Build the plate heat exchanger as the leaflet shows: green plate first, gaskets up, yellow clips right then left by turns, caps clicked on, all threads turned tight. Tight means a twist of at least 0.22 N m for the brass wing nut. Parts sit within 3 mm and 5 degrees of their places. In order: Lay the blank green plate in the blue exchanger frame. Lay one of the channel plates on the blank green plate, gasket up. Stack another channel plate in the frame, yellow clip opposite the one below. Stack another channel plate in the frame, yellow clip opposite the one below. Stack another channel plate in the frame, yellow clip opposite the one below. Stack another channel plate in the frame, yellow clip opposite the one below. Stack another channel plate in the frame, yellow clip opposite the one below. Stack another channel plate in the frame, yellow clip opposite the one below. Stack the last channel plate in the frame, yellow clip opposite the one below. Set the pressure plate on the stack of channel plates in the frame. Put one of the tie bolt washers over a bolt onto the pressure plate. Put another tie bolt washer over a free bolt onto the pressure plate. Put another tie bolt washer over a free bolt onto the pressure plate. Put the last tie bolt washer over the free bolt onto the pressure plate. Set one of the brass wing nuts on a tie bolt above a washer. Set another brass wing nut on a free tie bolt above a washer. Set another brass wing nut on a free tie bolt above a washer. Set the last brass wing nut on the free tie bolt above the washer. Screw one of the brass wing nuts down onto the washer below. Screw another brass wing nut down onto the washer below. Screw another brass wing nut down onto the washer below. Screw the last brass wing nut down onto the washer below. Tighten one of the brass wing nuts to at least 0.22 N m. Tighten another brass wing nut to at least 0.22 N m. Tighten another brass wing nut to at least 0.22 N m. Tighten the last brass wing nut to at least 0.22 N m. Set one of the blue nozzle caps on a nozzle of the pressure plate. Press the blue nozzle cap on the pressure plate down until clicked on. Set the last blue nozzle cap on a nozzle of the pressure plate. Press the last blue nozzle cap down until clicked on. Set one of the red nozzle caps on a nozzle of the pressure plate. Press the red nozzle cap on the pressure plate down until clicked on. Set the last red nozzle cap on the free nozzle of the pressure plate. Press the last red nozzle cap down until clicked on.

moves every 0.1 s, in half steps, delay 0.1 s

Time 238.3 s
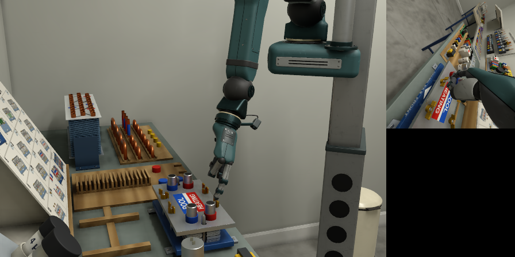C516 R510605493455587517508523403000t533578594i529610621m505540564e546468538

R496494468549420513500
R496494468547418511500i501500500
R494490467544416508500
R493486465542414504500
R493482463538414499500
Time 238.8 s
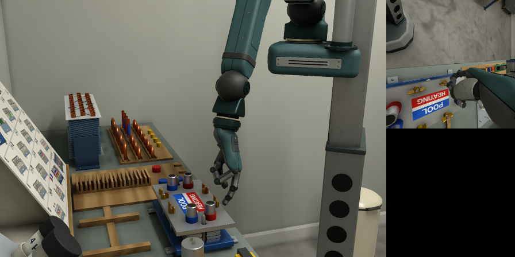C516 R508603484435576510561559448000t533578594i529609621m505540564e548471534

R495484464536418495500
R495484466531422492500
R497494472523436491500
R498512480515456493500
R500528488507476497500
